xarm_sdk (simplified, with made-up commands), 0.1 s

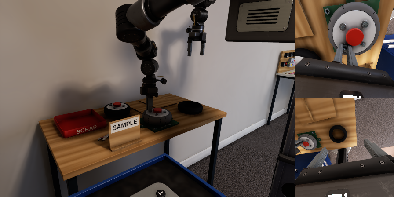R 440 -300 1170, 0 0 -100, -19 -98 0, 110. L 497 66 917, 0 0 -100, -83 55 0, 13. Base. Camera -58 769 1255, 60 -74 -30, -78 -63 1
right.set_servo_cartesian([440.4, -299.8, 1170.1, -179.9, 0.1, -10.8])
right.set_gripper_position(850)
left.set_servo_cartesian([496.8, 65.5, 916.8, -179.9, -0.2, -123.5])
left.set_gripper_position(103)
base.move(0.0, 0.0, 0.0)

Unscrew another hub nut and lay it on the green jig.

right.set_servo_cartesian([440.4, -299.9, 1170.1, -179.9, 0.1, -10.8])
left.set_servo_cartesian([497.0, 65.4, 916.6, -179.9, -0.2, -137.0])
left.set_gripper_position(213)
base.move(0.1, 0.0, 0.0)
